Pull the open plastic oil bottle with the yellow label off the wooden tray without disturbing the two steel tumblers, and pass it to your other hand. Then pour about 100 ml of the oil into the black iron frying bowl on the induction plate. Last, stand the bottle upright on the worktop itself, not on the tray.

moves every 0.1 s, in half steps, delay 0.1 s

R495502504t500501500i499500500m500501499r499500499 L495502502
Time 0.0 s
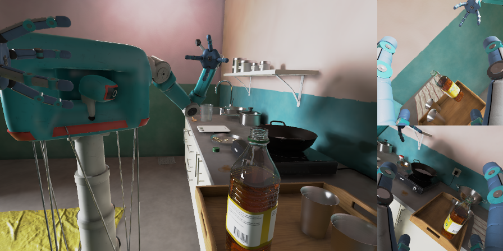C513 R446496336586509551544538419126t500427623i572500623m500572623r428500623e341538320 L515482436474509404404491525126t500573623i573500623m500427623r427500623e496536519

Rt500504500i495500501m500514493r486500493
R494500499
Rt500505501i495500501m500511494r489500494 L493498505
Rt500506501i495500500
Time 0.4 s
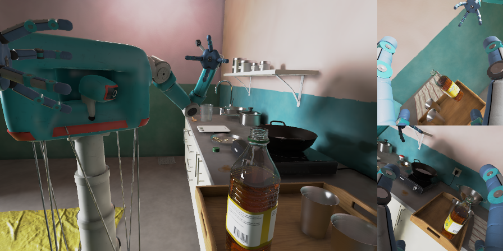C513 R446496335586509551544538419126t500431623i568500624m500584618r416500618e341538319 L516482436474509404404491525126t500573623i573500623m500427623r427500623e496537519

Rt500507501i495500501
Ri495500500
Rt500505500i494500500
Rt500504500
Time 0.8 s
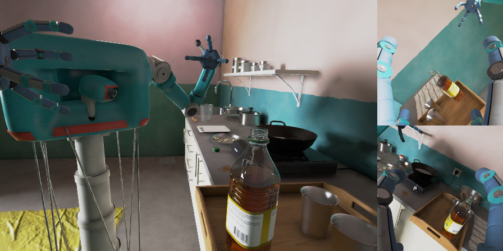C513 R446496336586509551544538419126t500438624i562500625m500586616r414500616e341538319 L515482436474509404404491525126t500573623i573500623m500427623r427500623e496537519

Rt500504500i495500500
Rt500505499i494500499
Rt500505499
Rt500505499i495500499
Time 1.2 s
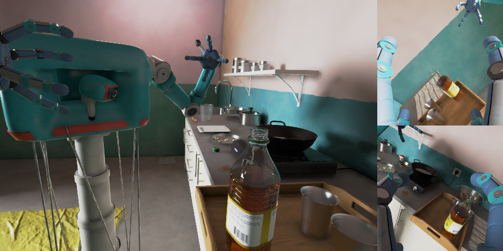C513 R446496336586509551544538419126t500444624i555500624m500586616r414500616e341538319 L515482436474509404404491525126t500573623i573500623m500427623r427500623e495537519

Rt500506499i497500499
Rt500506499
Rt500504499
R491500500
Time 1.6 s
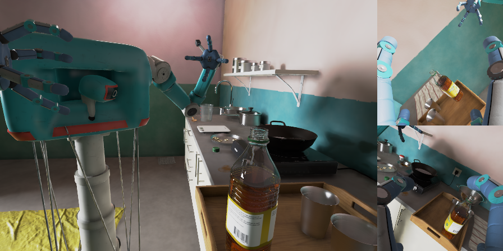C513 R446496336586509551544538419121t500451623i551500623m500586616r414500616e341538319 L515482436474509404404491525126t500573623i573500623m500427623r427500623e496537519

R489500499
R491500500t500499500
hold
hold
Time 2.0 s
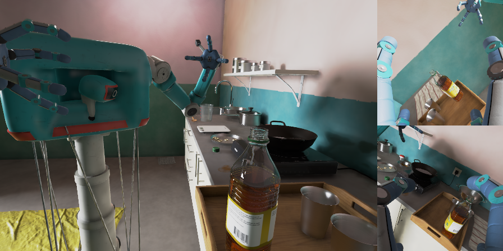C513 R445496336586509551544538419121t500452622i551500623m500586616r414500616e340538320 L515482436474509404404491525126t500573623i573500623m500427623r427500623e496537519

R506506501503502499500t500502499
R521512500504506500500
R541522499509510500500
R562530499512514499500t500501500
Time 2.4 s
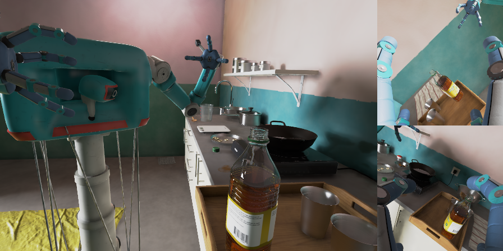C513 R449498335587508549542540419119t500453622i551500623m500586616r414500616e342539320 L515482436474509404404491525126t500573623i573500623m500427623r427500623e496537519

R577536500513516500500
R586540500517518502500
R589544499517520502500
R590544500517520502500
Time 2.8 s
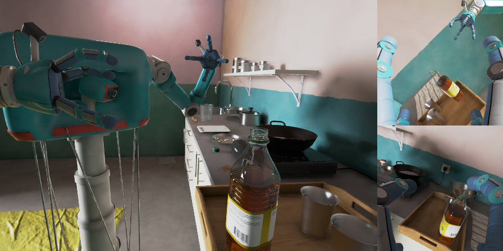C513 R467506334592503538531550420118t500454622i551500623m500586616r414500616e352543323 L515482436474509404404491525126t500573623i573500623m500427623r427500623e496537519

R589542502517520502500
R589542502517520502500
R589540502515520501500
R587540503515520501500
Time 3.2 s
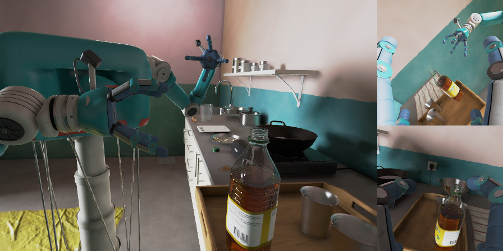C513 R489515334597501524519561423118t500454622i551500623m500586616r414500616e367548331 L515482436474509404404491525126t500573623i573500623m500427623r427500623e496537519

R577538505515518501500
R565532505513514500500
R547522505509510500500
R527512505506508501500
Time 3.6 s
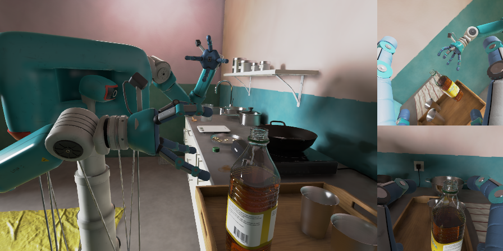C513 R506523333599500513509569428118t500454622i551500623m500586616r414500616e381549342 L515482436474509404404491525126t500573623i573500623m500427623r427500623e496537519

R509504505
hold
hold
hold
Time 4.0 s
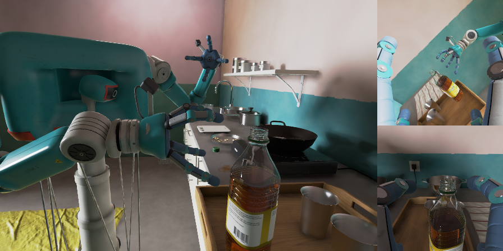C513 R509525333600500509507571430118t500454622i551500623m500586616r414500616e385549345 L515482436474509404404491525126t500573623i573500623m500427623r427500623e496537519

R501504507
R513512505
R526518502
R532524499e554450483
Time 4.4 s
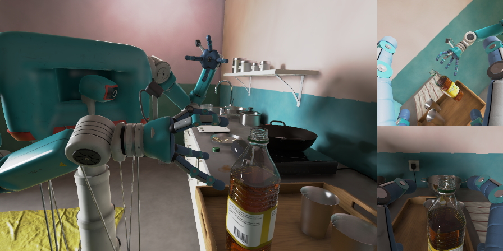C513 R512527332600500510507571430118t500454622i551500623m500586616r414500616e386548344 L515482436474509404404491525126t500573623i573500623m500427623r427500623e496537519

R538524497e564446495
R540520497e572442504
R538512500497502501500e577442516
R534504504e578442528
